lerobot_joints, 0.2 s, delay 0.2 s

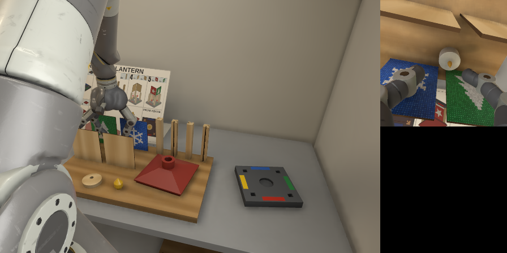R joints -35 43 21 93 -36 49 -74, 465 471 103, 8 7 -99, -62 79 0, 53, tips 0 -39 176, 30 125 156, 0 37 178, -30 125 156. Torso joints 753. Camera 61 -220 537, 67 58 -46, 67 -74 5
{"j1.pos": -34.5, "j2.pos": 43.0, "j3.pos": 21.1, "j4.pos": 93.3, "j5.pos": -36.1, "j6.pos": 48.7, "j7.pos": -74.4, "grip.pos": 35, "thumb_x.pos": 0.0, "thumb_y.pos": -39.2, "thumb_z.pos": 176.2, "index_x.pos": 30.3, "index_y.pos": 125.2, "index_z.pos": 156.4, "middle_x.pos": 0.0, "middle_y.pos": 36.8, "middle_z.pos": 177.9, "ring_x.pos": -30.3, "ring_y.pos": 125.2, "ring_z.pos": 156.4, "t1.pos": 753.0}

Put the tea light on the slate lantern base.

{"j1.pos": -36.7, "j2.pos": 47.5, "j3.pos": 19.6, "j4.pos": 92.9, "j5.pos": -37.8, "j6.pos": 42.5, "j7.pos": -71.4, "grip.pos": 35, "thumb_x.pos": 0.0, "thumb_y.pos": -39.1, "thumb_z.pos": 176.3, "index_x.pos": 30.3, "index_y.pos": 125.2, "index_z.pos": 156.5, "middle_x.pos": 0.0, "middle_y.pos": 37.5, "middle_z.pos": 178.5, "ring_x.pos": -30.3, "ring_y.pos": 125.2, "ring_z.pos": 156.5, "t1.pos": 753.0}
